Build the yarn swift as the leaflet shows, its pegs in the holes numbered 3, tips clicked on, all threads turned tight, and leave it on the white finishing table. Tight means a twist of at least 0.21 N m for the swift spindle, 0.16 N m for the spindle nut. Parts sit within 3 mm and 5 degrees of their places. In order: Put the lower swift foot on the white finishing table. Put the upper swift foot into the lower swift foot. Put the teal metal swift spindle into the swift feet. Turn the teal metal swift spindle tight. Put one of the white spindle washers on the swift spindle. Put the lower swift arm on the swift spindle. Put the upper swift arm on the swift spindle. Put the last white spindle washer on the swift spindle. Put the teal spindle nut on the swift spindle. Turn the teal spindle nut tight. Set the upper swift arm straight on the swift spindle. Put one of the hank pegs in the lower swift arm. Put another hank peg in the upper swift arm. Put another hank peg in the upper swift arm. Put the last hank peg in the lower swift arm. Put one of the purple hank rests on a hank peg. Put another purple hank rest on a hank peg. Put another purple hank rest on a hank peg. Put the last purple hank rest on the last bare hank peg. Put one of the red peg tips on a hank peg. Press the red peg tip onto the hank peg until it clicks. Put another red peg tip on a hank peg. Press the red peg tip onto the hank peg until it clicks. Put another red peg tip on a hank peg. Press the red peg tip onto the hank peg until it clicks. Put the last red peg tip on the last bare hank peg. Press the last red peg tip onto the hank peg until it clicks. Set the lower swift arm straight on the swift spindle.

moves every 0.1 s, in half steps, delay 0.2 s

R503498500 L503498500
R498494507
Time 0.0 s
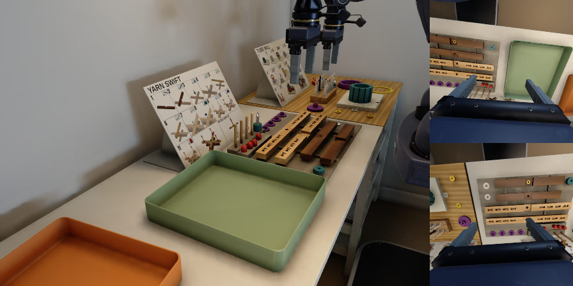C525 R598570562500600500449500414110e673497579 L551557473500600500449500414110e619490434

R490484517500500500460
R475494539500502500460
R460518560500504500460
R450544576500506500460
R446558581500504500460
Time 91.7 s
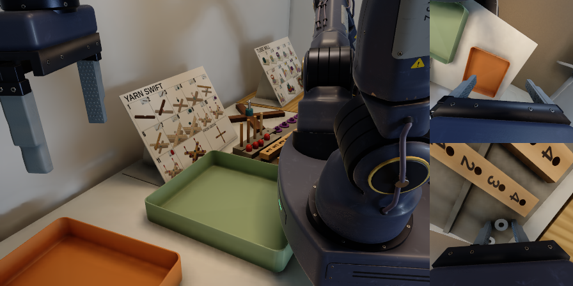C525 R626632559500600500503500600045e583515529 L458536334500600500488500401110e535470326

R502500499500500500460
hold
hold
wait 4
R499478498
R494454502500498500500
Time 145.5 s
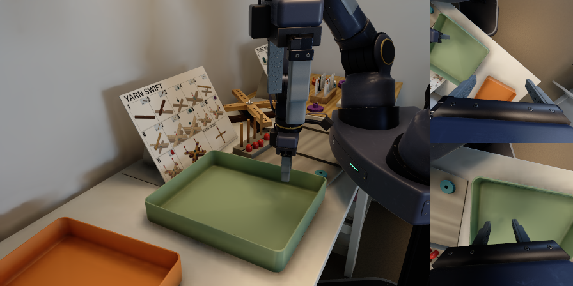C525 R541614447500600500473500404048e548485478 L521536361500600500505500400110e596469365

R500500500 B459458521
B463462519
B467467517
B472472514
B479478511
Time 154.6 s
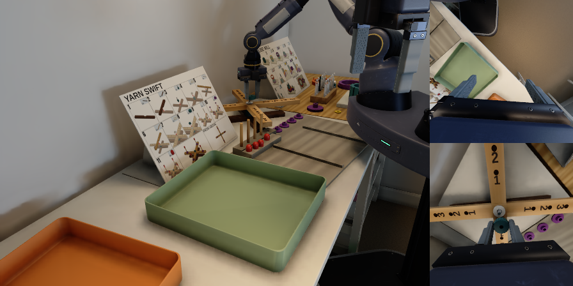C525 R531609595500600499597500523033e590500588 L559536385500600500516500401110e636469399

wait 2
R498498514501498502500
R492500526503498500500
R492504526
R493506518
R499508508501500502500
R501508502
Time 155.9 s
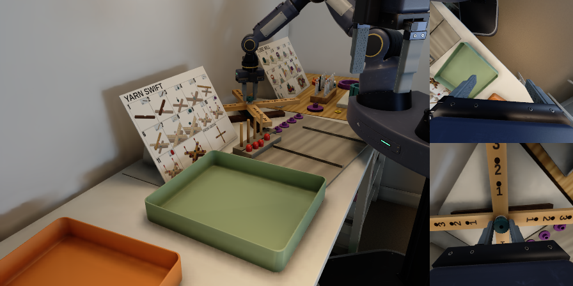C525 R529612600500600501597500524033e588503590 L559536385500600500516500401110e636469399

hold
R502502499500544500500
R502502499500588500500
R502502499500608500500
R502502499500610500500
R502502499500612500500
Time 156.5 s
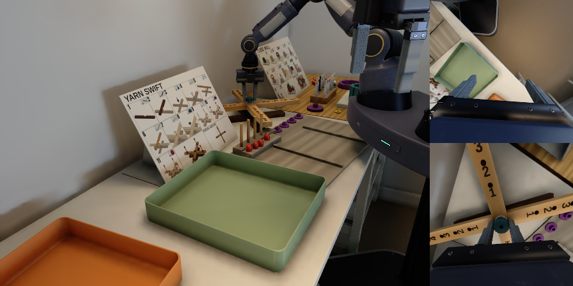C525 R529613600500600501600500493033e587503588 L559536385500600500516500401110e636469399

R502502499500612500500
R502502499500612500500
R502502499500612500500e484496482
R502502499500610500500
R502502499499610498500
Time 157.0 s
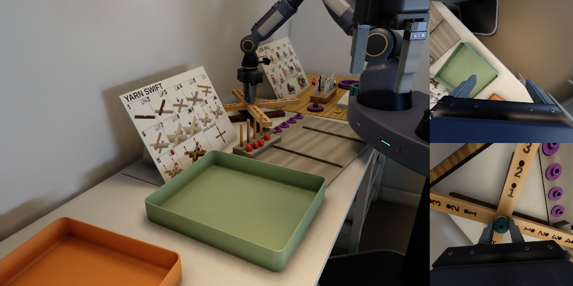C525 R529613600501600500549500413033e582500583 L559536385500600500516500401110e636469399

R502502499499610498500
R502502499500610500500
R502502499500610500500
R502502499499610498500
R502502499499610498500
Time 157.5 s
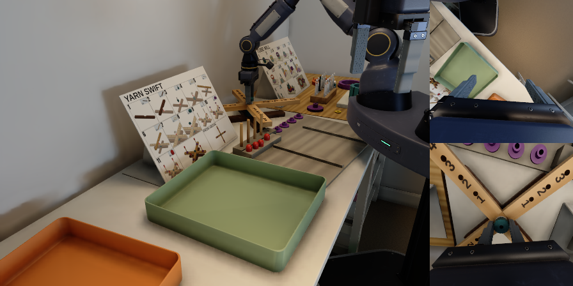C525 R529613600501600500453500412033e578498577 L559536385500600500516500401110e636470399

R502502499500612500500
R503502500500612500500
R503502500500610500500e483502480
R503502500500612500500
R503502500500612500500
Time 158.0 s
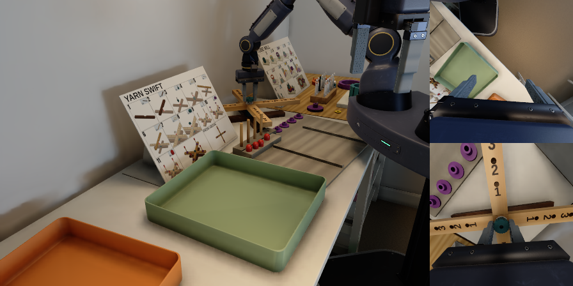C525 R529613600500600499400500491033e573497571 L559536385500600500516500401110e636470399

R503502500499610498500
R503502500499610498500
R503502500500612500500
R503502500499604498510
R503502500499568498509
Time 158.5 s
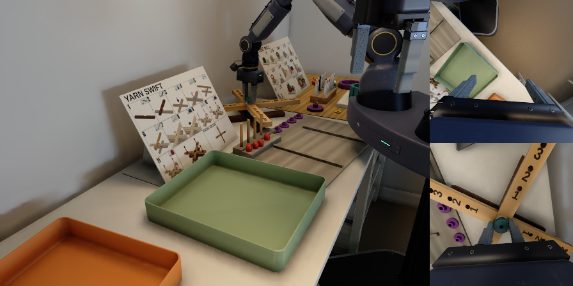C525 R529613600499600499439500579033e569497564 L559536385500600500516500401110e636470399

R503502500500526500500
R503502500500506500500
hold
hold
R502498499500492500500
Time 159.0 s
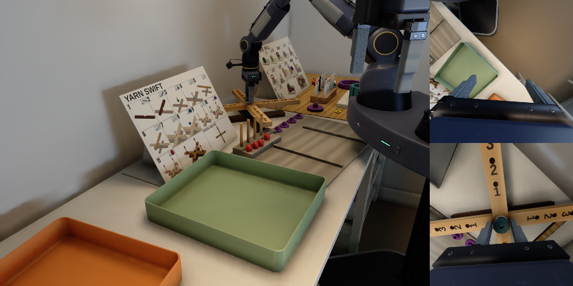C525 R529613600499600500484500599042e566498560 L559536385500600500516500401110e636470399

R502498499500456500500
R502498499500414500500
R503498500500392500500
R503498500500388500500
R502498499498392501500e524498535
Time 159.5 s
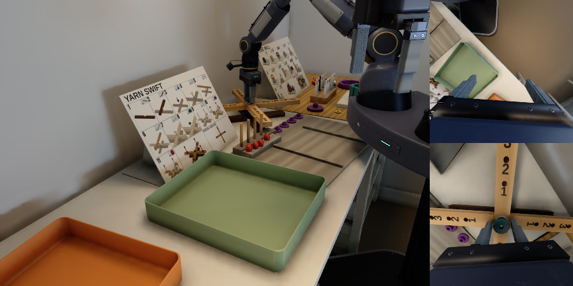C525 R529613600500600499445501583042e568497564 L559536385500600500516500401110e636470399

R502498499498390501500
R503498500500392500500
R502498499500390500500
R502498499498390501500
R502498499498388501500
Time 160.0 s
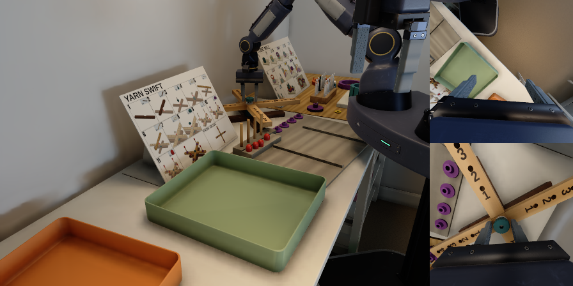C525 R529613600501600499400501499042e573497572 L559536385500600500516500401110e636469399

R503498500501390502500
R503498500501392502500
R502498499500390500500
R502498499500390500500
R502498499500390500500
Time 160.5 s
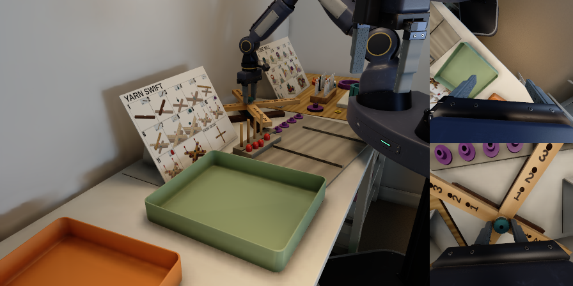C525 R529613600501600500440500420042e577498576 L559536385500600500516500401110e636469399

R503498500500390500500
R503498500500388500500
R502498499498392501500
R502498499498388501500e521512527
R502498499500390500500
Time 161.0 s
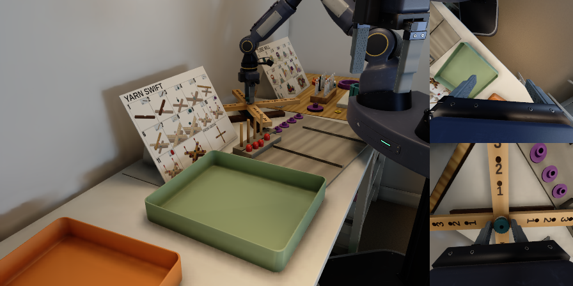C525 R529613600501600501545500411042e582500583 L559536385500600500516500401110e636469399

R503498500501390502500
R502498499501390502500
R502498499500388500500
R502498499500390500500
R502498499498388501500
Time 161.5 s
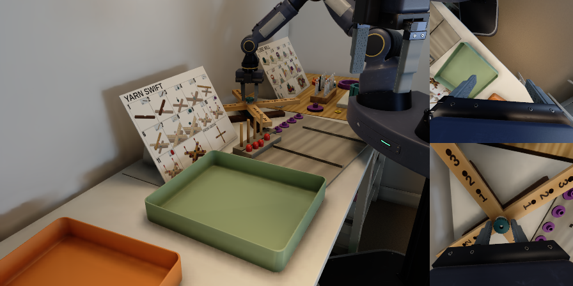C525 R529613600500600501598500481042e586502588 L559536385500600500516500401110e636469399

R502500499498392501500
R502500499500390500500e518520524
R502498499501396502460
R502498499501436502460
R502498499500476500460
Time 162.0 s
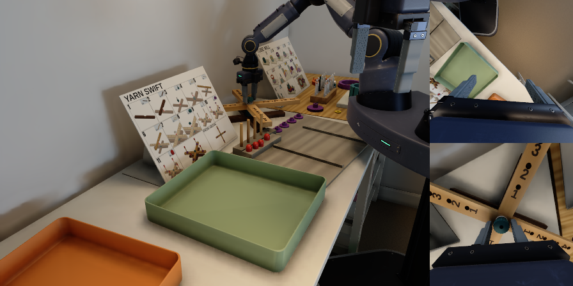C525 R529613600499600500568500573042e591506593 L559536385500600500516500401110e636469399

R502498499500496500460
hold
hold
hold
hold
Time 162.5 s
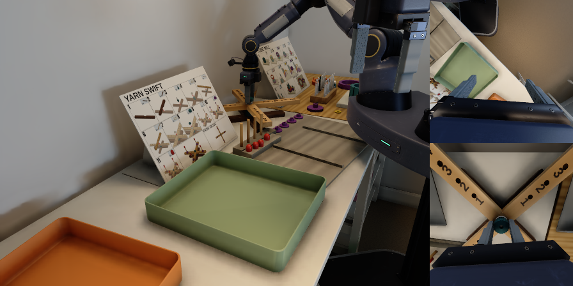C525 R529613600499600500545500589033e592507595 L559536385500600500516500401110e636469399

R502498499500544500500
R503500500500590500500
R503500500500608500500
R502500499500608500500
R502500499500610500500
R502500499500610500500
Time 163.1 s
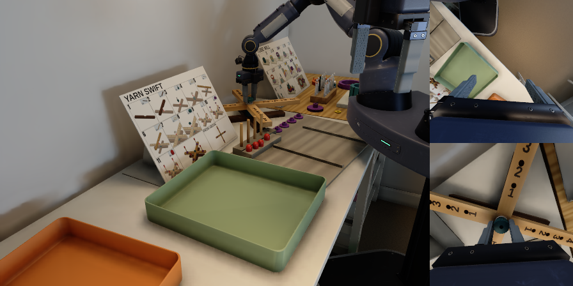C525 R529613600499600501592500539033e589504591 L559536385500600500516500401110e636469399

R502500499500608500500
R502500499500608500500e486494485
R502500499500610500500
R502500499500608500500
R502500499500610500500
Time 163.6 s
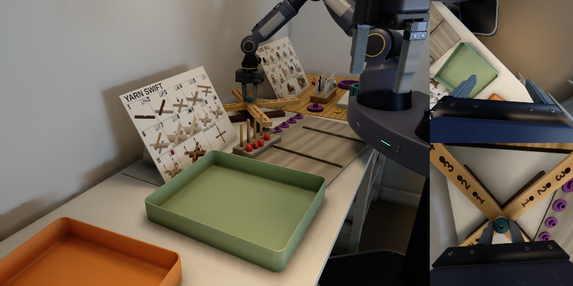C525 R529613600500600501588500452033e585502587 L559536385500600500516500401110e636469399

R502500499500608500500
R502500499500610500500
R502500499499608498500
R502500499499610498500
R502500499500610500500
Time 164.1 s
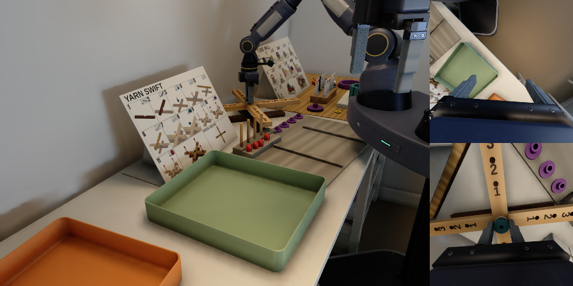C525 R529613600501600500498500400033e580499580 L559536385500600500516500401110e636470399

R502500499500608500500
R502500499500610500500
R502500499500608500500
R502500499500608500500
R503500500500608500500
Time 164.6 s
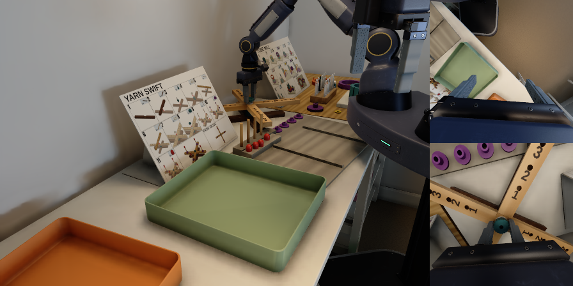C525 R529613600501600499414500448033e575498574 L559536385500600500516500401110e636469399

R503500500500610500500e484500482
R503500500500608500500
R503502500500608500500
R503502500500608500500
R503502500500608500500
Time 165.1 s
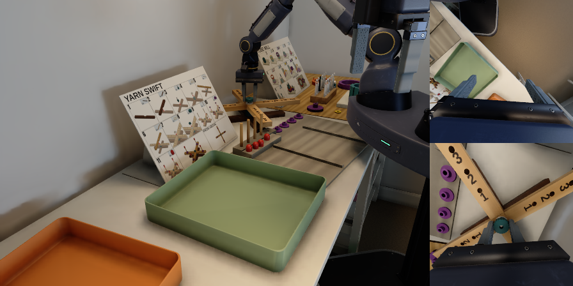C525 R529613600500600499406500534033e572497569 L559536385500600500516500401110e636469399

R503502500499608498500
R503502500499602498510
R503500500500566500509
R503500500500524500500
hold
